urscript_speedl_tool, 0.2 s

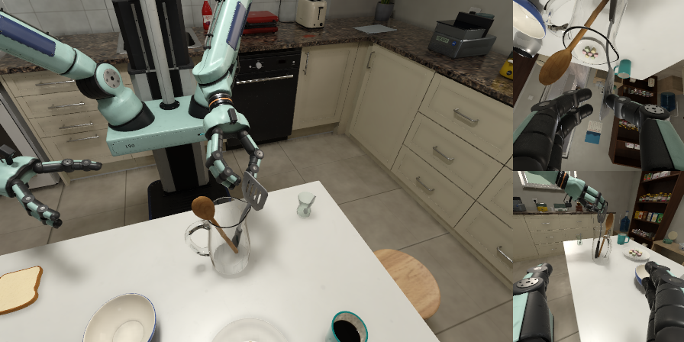R -453 489 480, 95 29 -7, -9 3 -100, 152, tips 0 -92 177, 15 90 178, -15 90 178. L -29 413 452, 28 51 -81, 85 26 46, 22, tips 0 24 177, 15 -21 178, -15 -21 178. Camera 720, 1 66 75, 100 -2 0

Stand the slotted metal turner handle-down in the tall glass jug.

speedl(in_tool([0.000, 0.000, 0.000, 0.00, 0.00, 0.00]), a=5) # right
rq_move(0) # right
set_thumb([0.000, 0.000, 0.000]) # right
set_index([0.000, 0.000, 0.000]) # right
set_middle([0.000, 0.000, 0.000]) # right
speedl(in_tool([0.007, -0.003, -0.079, 0.00, 0.00, 0.00]), a=5) # left
rq_move(187) # left
set_thumb([0.000, 0.036, 0.000]) # left
set_index([0.000, -0.035, 0.000]) # left
set_middle([0.000, -0.039, 0.000]) # left
